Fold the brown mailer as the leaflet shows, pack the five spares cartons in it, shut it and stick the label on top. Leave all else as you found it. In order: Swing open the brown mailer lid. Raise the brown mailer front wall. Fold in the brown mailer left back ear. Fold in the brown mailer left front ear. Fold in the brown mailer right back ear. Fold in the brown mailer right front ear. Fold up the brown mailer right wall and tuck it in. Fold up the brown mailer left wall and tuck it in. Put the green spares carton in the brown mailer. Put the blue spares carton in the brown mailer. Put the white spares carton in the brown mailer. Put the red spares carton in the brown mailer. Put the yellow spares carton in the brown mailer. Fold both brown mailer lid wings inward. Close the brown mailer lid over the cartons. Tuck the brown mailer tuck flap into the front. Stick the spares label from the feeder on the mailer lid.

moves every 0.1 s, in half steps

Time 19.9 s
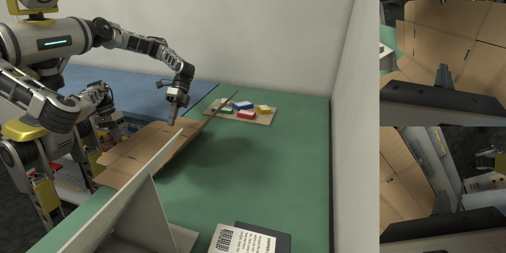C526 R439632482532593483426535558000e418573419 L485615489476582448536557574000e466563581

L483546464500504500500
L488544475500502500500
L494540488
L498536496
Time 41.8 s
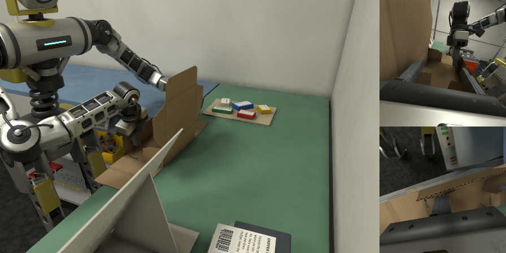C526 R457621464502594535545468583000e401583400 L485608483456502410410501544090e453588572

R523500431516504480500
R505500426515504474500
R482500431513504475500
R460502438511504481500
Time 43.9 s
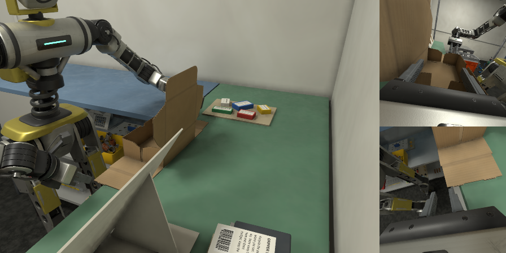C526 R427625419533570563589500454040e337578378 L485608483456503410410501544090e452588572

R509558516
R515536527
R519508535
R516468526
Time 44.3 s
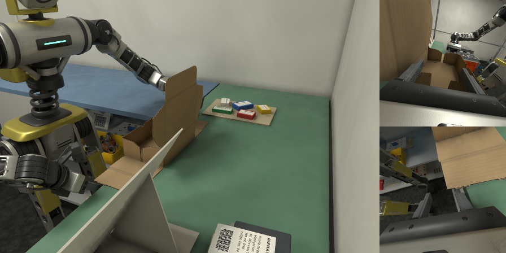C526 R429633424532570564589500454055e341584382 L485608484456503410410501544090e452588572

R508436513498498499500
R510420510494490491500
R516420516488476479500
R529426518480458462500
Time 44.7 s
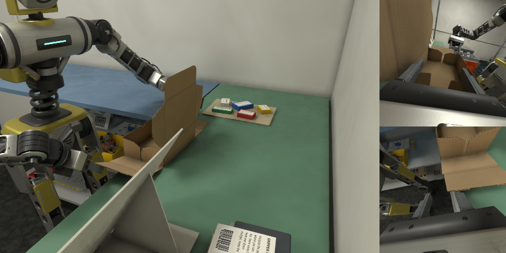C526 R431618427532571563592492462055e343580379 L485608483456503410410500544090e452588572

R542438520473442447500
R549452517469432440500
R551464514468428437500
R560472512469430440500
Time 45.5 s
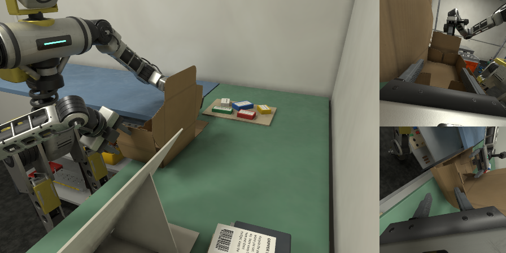C526 R453602435532571563550431552055e371583381 L485608483456503410410500544090e452588572

R551494550489478480500
R541504553490490493500
R532514552489498502500
R525524541483502507500
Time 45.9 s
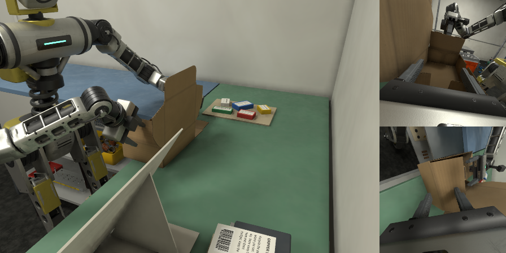C526 R464602446531574560533432566055e384583386 L485608483456503410410500544090e452588572

R517530531476502513500
R511536520473500515500
R508536510471500517500
R502536501469500517500
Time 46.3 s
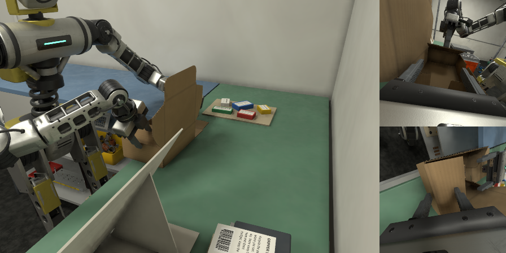C526 R466609451523586545540449577055e394581391 L485608483456503410410500544090e452588572

R497532493465500519500
R495526489465500519500
R495520489466500518500
R497518493467500516500
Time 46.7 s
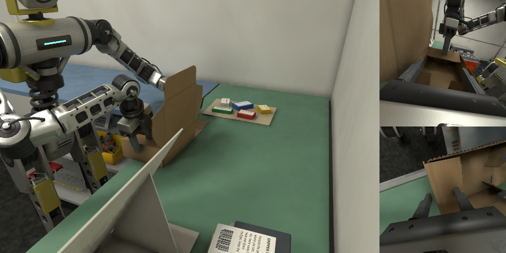C526 R466614450511597522545475586056e403576395 L485608483456503410410500544090e452588572

R497524493469500517500
R495538489473500515500
R493550485479500512500e516496516
R495546489487500508500
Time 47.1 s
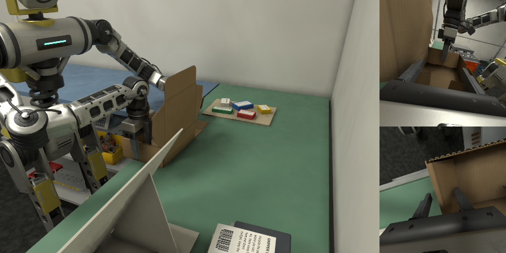C526 R464621448501600502546497589055e409573400 L485608483456503410410500544090e452588572

R499536494
R500522500
hold
hold
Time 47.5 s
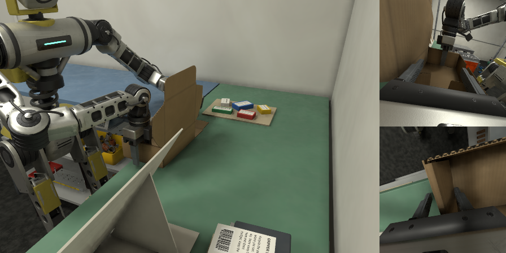C526 R464625447500600500546500589055e409575401 L485608483456503410410500544090e452588573

hold
R503502499500500500460
R503502499500500500460
R501502498499500502460
R498502489498500503474 L500520507
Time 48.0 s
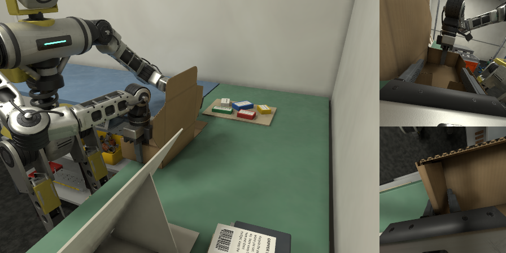C526 R464625448501600502546498589020e408575401 L485608483456503410410501544090e452588572

R501504496496500502500
hold
hold
hold
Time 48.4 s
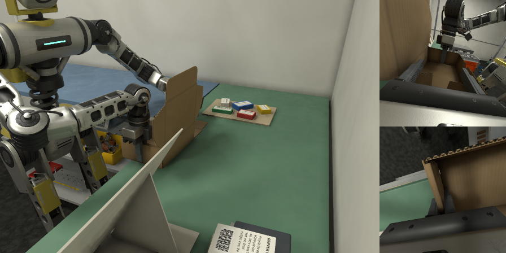C526 R464625447500600500546500589009e409574401 L485608483456503410410501544090e452588572

R505510503500500500506
R505516503
R505520503
R504520505
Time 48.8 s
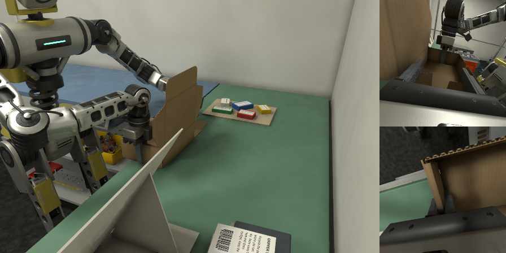C526 R464625446500600500545500589010e409575401 L485608483456503410410501544090e452588572

R502518504502502501506
hold
hold
hold
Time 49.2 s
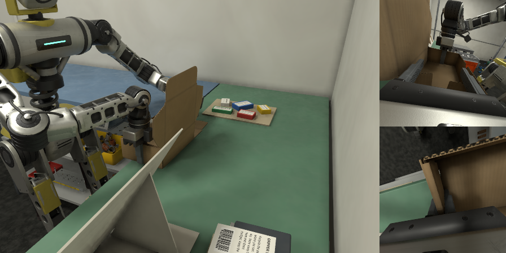C526 R464626446500600500546500589009e408575401 L485608483456503410410501544090e452588572

R504508505500500500490 L500500507
R504504505 L503484514
L512474542508500496500
L518476569516502491500
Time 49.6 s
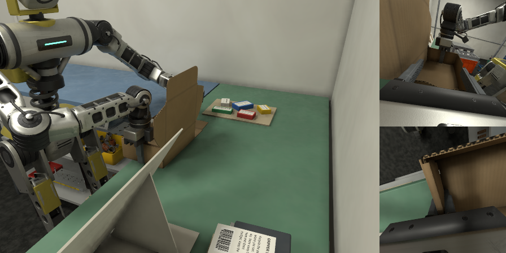C526 R464627447500600500546500589009e409575402 L486604490456508411410500544091e452585576

L514492585522502489500
R498504499 L502508582529500486500
R495502489 L477524557534500482500e494416559
R489500478 L457534531537498482500e494404554
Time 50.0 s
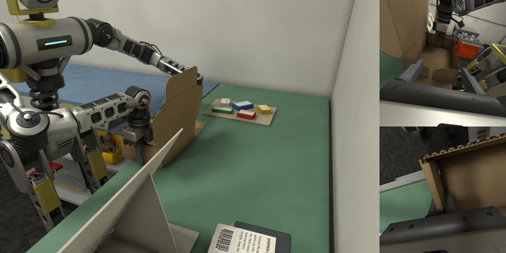C526 R464627446500600500546500589009e408575401 L484607504458532415410500544091e452569589

R486498471 L447540517539498483500e495408543
R486498468500498500500 L447540517539498483500e490426532
R486500461 L449538518536498483500e480452525
R483500457500498500500 L450536516534498482500e470476523
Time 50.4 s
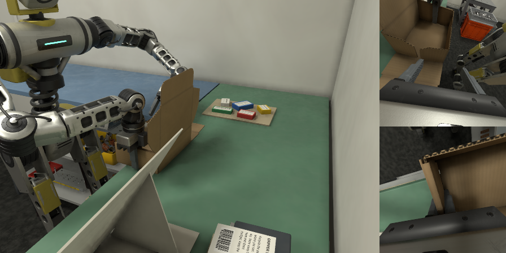C526 R460626438500600500545500589009e404575395 L473615507466559427409499542091e449554596

R480500455500498500500 L453534519534498482500e466494518
R475500444 L469524513522498489500e478498511
R470500428500498500500 L488510506509498497500
R466500418500496500500
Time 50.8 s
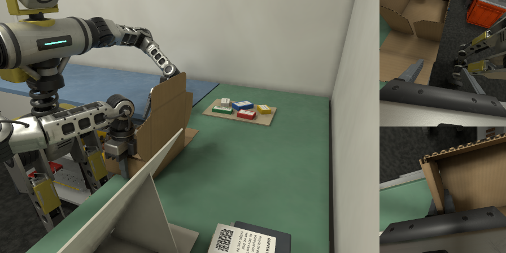C526 R455626424500600500543500590009e396574387 L468619509471571435409500541091e444553599

R465500417500496500500
R470502428
R477506442500498500500
R486506468
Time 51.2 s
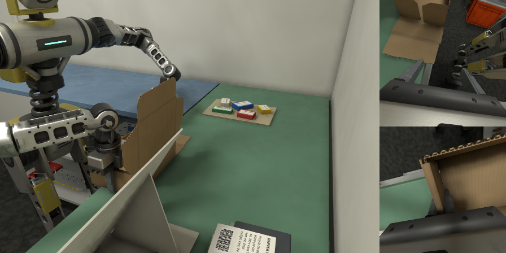C526 R449626410500600500541500591009e385572379 L468619510471571435409500541091e445553599

R494504488
hold
hold
L500500500500500500464
hold
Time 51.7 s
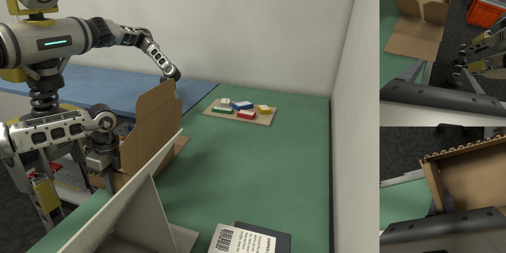C526 R448626410500600500541500591009e384572378 L468619510471571435409500541077e445553599

hold
hold
L500512500
L499540497e507518493
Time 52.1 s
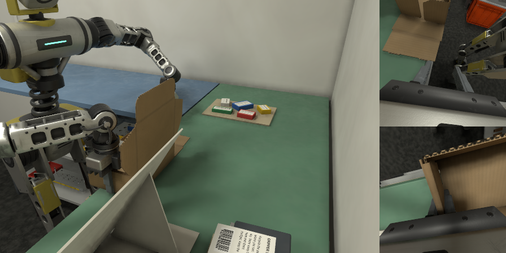C526 R448626410500600500541500591009e384572378 L468621510471571435409500541055e445552599

L499562494e512530486
L497564491
L493550483
R500504500 L487528469
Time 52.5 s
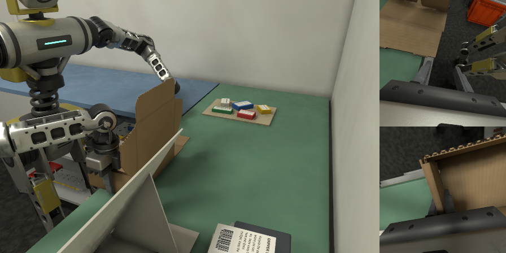C526 R448626410500600500541500591009e384571378 L467633507471570435409500541055e447560595

L485498465
L490458479
L495430489499504494500
L496418485495514487500
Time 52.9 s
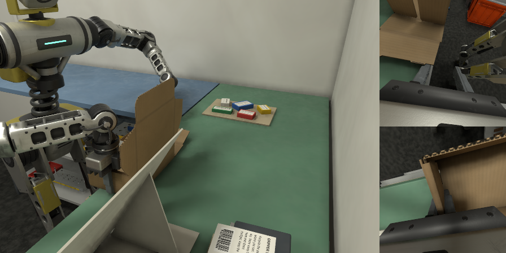C526 R448627410500600500541500591009e384571378 L465623502471571436410503543055e450556595

L495422475489528478500
L502438470483540464500e521470495
L507450466479548456500e524488487
L515462464479548456500e509534487
